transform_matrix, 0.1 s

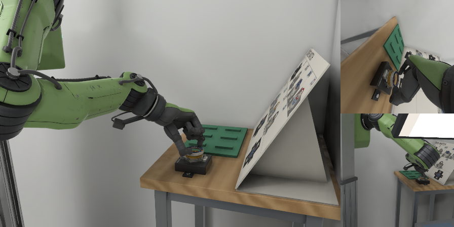R 384 -339 45, 38 -54 -75, 82 57 1, 24, tips 17 19 107, 17 73 108, 6 44 63, -10 43 55. Base. Camera 58 -939 331, 38 89 -27, 92 -40 -3
matrix: -0.421 0.825 0.377 0.384 0.621 0.565 -0.543 -0.339 -0.661 0.005 -0.751 0.045; gripper: 0.024; thumb: 0.017 0.019 0.107; index: 0.017 0.073 0.108; middle: 0.006 0.044 0.063; ring: -0.010 0.043 0.055
base: 0.000 0.000 0.000

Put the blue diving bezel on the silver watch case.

matrix: -0.421 0.825 0.378 0.384 0.621 0.565 -0.543 -0.339 -0.661 0.006 -0.750 0.044; gripper: 0.009; thumb: 0.017 0.025 0.105; index: 0.018 0.067 0.105; middle: 0.006 0.045 0.063
